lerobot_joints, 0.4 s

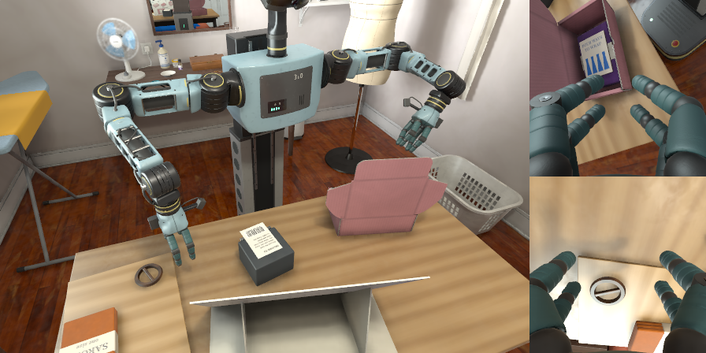R joints 67 102 -82 115 89 -74 11, 336 -470 880, 0 1 -100, 100 3 0, 84, tips 19 -50 131, 19 50 131, -19 50 131, -19 -51 131. L joints 73 92 -74 112 124 -77 -29, 385 300 985, -1 -59 -81, -71 58 -41, 27, tips 19 22 131, 19 -22 131, -19 -22 131, -19 22 131. Torso joints 678. Base. Camera 944 -529 1520, -71 38 -60, 48 88 -2
{"right_j1.pos": 66.9, "right_j2.pos": 102.4, "right_j3.pos": -82.1, "right_j4.pos": 114.8, "right_j5.pos": 88.7, "right_j6.pos": -74.5, "right_j7.pos": 11.1, "right_grip.pos": 75, "right_thumb_x.pos": 18.9, "right_thumb_y.pos": -50.2, "right_thumb_z.pos": 131.0, "right_index_x.pos": 18.6, "right_index_y.pos": 50.2, "right_index_z.pos": 130.9, "right_middle_x.pos": -18.6, "right_middle_y.pos": 50.3, "right_middle_z.pos": 131.2, "right_ring_x.pos": -18.6, "right_ring_y.pos": -50.8, "right_ring_z.pos": 130.8, "left_j1.pos": 73.0, "left_j2.pos": 91.7, "left_j3.pos": -73.7, "left_j4.pos": 112.5, "left_j5.pos": 124.5, "left_j6.pos": -77.5, "left_j7.pos": -28.5, "left_grip.pos": 25, "left_thumb_x.pos": 18.5, "left_thumb_y.pos": 22.0, "left_thumb_z.pos": 130.8, "left_index_x.pos": 18.6, "left_index_y.pos": -21.5, "left_index_z.pos": 130.6, "left_middle_x.pos": -18.6, "left_middle_y.pos": -21.9, "left_middle_z.pos": 130.6, "left_ring_x.pos": -18.6, "left_ring_y.pos": 22.4, "left_ring_z.pos": 131.2, "t1.pos": 678.0, "forward.pos": 0.0, "left.pos": 0.0, "turn_left.pos": 0.0}

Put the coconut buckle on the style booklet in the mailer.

{"right_j1.pos": 64.4, "right_j2.pos": 105.8, "right_j3.pos": -84.7, "right_j4.pos": 103.4, "right_j5.pos": 92.3, "right_j6.pos": -69.7, "right_j7.pos": -7.3, "right_grip.pos": 76, "right_thumb_x.pos": 18.9, "right_thumb_y.pos": -50.6, "right_thumb_z.pos": 131.1, "right_index_x.pos": 18.6, "right_index_y.pos": 50.7, "right_index_z.pos": 131.2, "right_middle_x.pos": -18.6, "right_middle_y.pos": 50.7, "right_middle_z.pos": 131.4, "right_ring_x.pos": -18.6, "right_ring_y.pos": -51.2, "right_ring_z.pos": 130.9, "left_j1.pos": 73.0, "left_j2.pos": 91.7, "left_j3.pos": -73.7, "left_j4.pos": 112.4, "left_j5.pos": 124.4, "left_j6.pos": -77.5, "left_j7.pos": -28.5, "left_grip.pos": 24, "left_thumb_x.pos": 18.5, "left_thumb_y.pos": 22.6, "left_thumb_z.pos": 130.9, "left_index_x.pos": 18.6, "left_index_y.pos": -21.8, "left_index_z.pos": 130.6, "left_middle_x.pos": -18.6, "left_middle_y.pos": -22.1, "left_middle_z.pos": 130.7, "left_ring_x.pos": -18.6, "left_ring_y.pos": 22.3, "left_ring_z.pos": 130.4, "t1.pos": 678.0, "forward.pos": 0.1, "left.pos": 0.1, "turn_left.pos": 0.0}
